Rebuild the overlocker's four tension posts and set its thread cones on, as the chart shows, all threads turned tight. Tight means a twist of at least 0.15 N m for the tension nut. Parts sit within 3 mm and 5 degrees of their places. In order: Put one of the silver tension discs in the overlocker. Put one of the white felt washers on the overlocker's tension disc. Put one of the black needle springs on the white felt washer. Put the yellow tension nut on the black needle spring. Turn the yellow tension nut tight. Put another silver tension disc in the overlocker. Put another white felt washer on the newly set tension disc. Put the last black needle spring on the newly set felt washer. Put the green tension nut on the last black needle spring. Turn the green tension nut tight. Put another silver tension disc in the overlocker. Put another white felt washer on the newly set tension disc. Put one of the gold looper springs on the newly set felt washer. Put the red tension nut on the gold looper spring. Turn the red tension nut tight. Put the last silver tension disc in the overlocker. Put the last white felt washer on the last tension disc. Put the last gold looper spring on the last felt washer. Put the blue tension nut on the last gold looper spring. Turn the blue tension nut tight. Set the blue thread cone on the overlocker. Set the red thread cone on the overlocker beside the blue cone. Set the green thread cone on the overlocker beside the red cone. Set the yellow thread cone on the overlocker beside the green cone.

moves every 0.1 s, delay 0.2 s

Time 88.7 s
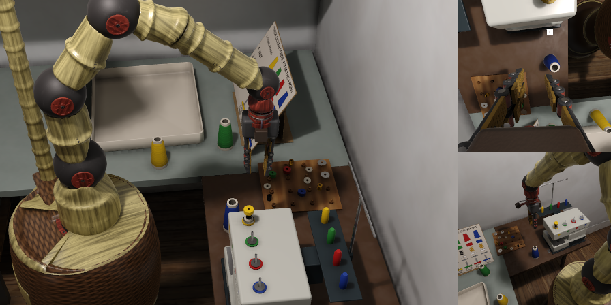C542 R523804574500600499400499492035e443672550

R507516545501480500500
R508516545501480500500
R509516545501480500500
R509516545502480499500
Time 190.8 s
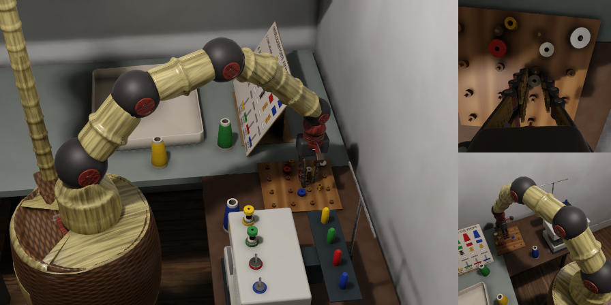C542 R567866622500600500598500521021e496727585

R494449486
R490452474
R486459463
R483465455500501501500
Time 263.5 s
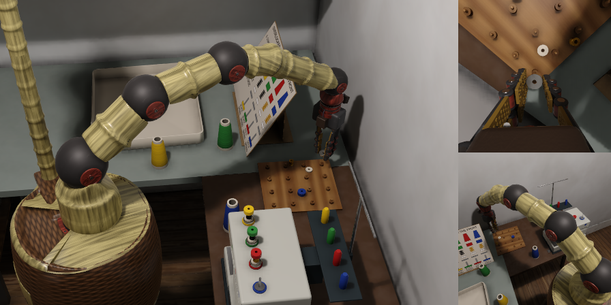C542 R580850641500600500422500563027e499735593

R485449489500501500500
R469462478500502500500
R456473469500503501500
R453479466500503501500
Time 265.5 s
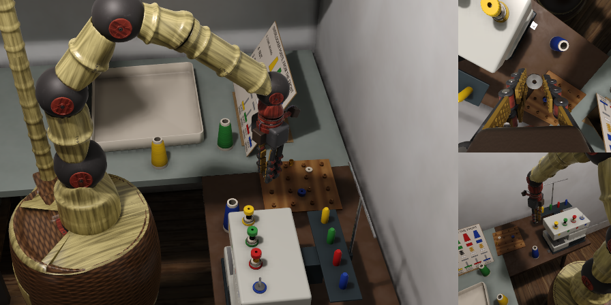C542 R529802566500600501435500576027e444673548

R492489440499504500500
R493493439499504500500
R495495439499503500500
R495498439499503501500
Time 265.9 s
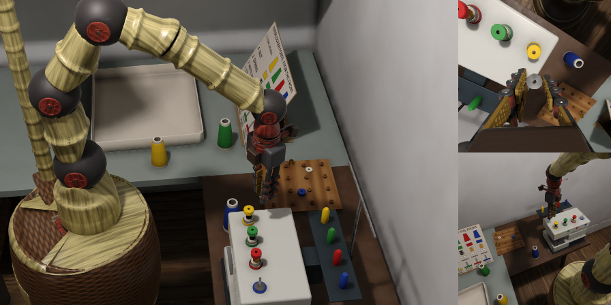C542 R525796539500600501439499579027e438670541

R496499439499503500500
R496499438499503500500
R496499438499503500500
R496500439498503500500
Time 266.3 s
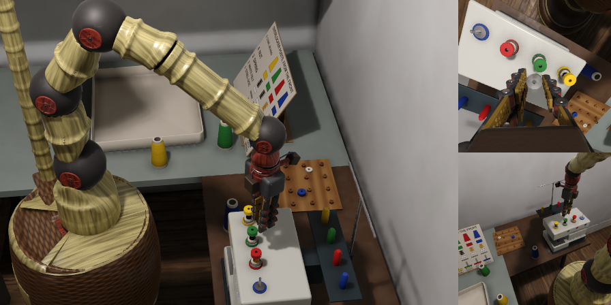C542 R523796514500600502442499582027e437670535

R497502441498503500500
R497505445499503500500
R498513462499502500500
R499518480
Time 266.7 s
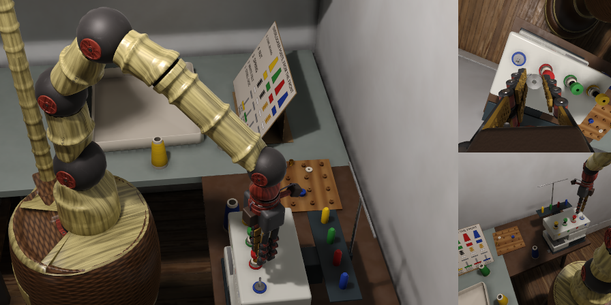C542 R522796490500600501446499584027e441671528

R499514495498501500500
hold
hold
hold
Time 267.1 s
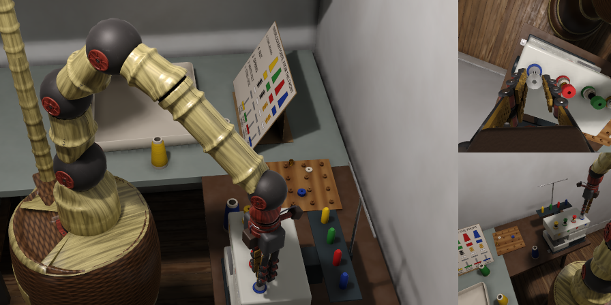C542 R522802483500600501448499585027e445674523

hold
R499499499
hold
R498499501
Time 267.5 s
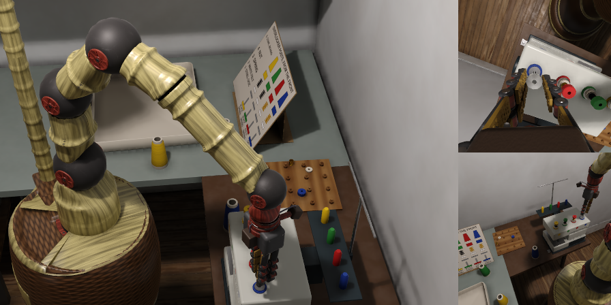C542 R522802483500600500448500585027e445674523

hold
hold
hold
R498499500
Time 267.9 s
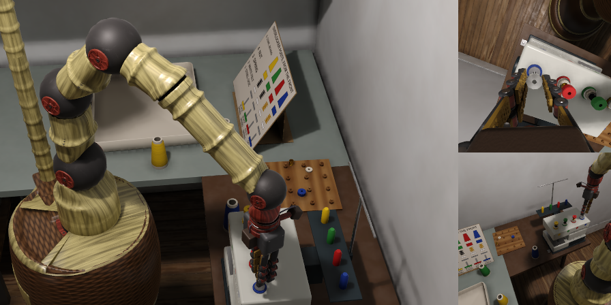C542 R522803483500600500448500585027e445674523

R498500500
R497503500
R498505500
R498507501
R499508501
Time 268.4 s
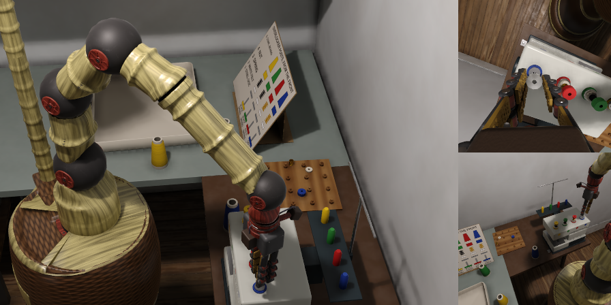C542 R522803483500600500448500585027e446674522

R498510501
R498511500
R499511500
R499511500
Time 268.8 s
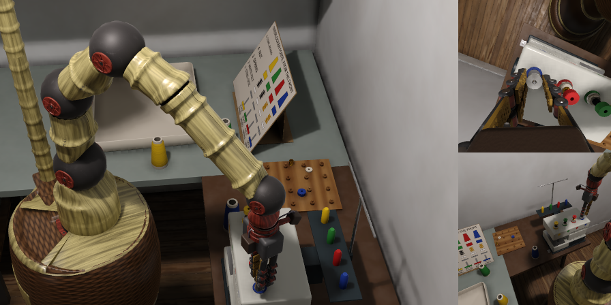C542 R521807483500600500448500585027e447675522

R499508501
R498504501
hold
Re505499497
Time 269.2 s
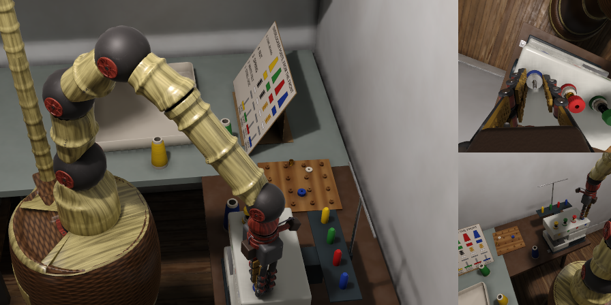C542 R522813483500600500448500585027e450677520

R499498500
hold
hold
hold
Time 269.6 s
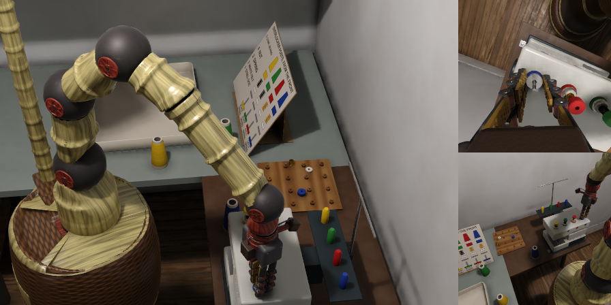C542 R522813483500600500448500585027e450677520

hold
R498498502
hold
R498498501
hold
R498498501
